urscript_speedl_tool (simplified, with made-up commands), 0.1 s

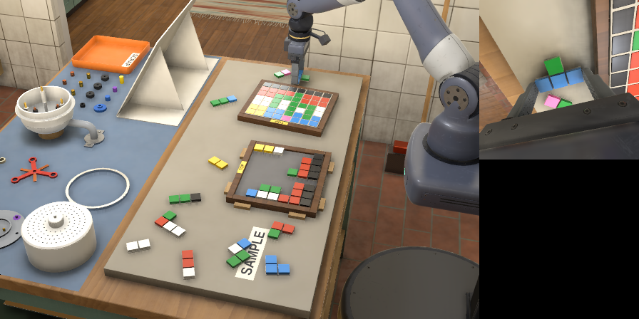R 183 985 1741, 1 100 -1, -28 -1 -96, 78. Base. Camera 1035, 0 61 80, 100 0 0

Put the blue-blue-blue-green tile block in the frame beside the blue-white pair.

speedl(in_tool([-0.004, 0.087, -0.084, 0.00, 0.00, 0.00]), a=5)
rq_move(84)
set_base([0.000, 0.000, 0.00])
